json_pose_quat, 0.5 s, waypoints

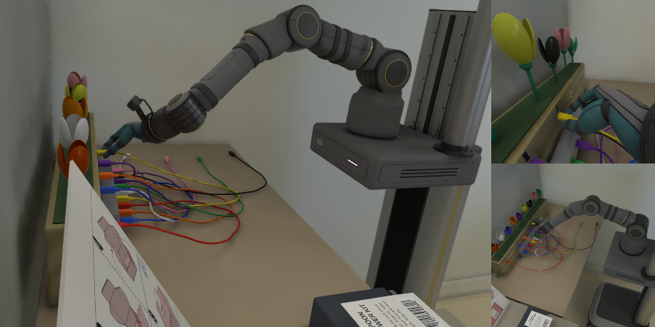R 704 -27 100, 75 -3 -66, -4 -100 0, 0, tips 10 30 104, 17 48 105, 6 38 53. Base. Camera 740 908 413, -34 -88 -33, -94 33 10
{"arm": {"position": [0.704, -0.027, 0.100], "rotation": [0.008, 0.911, -0.020, 0.412], "gripper": 0.000, "thumb": [0.010, 0.030, 0.104], "index": [0.017, 0.048, 0.105], "middle": [0.006, 0.038, 0.053]}, "base": [0.000, 0.000, 0.000]}

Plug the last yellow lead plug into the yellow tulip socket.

{"arm": {"position": [0.688, -0.029, 0.117], "rotation": [0.016, 0.911, -0.037, 0.411], "gripper": 0.006, "thumb": [0.011, 0.026, 0.104], "index": [0.018, 0.053, 0.105]}}
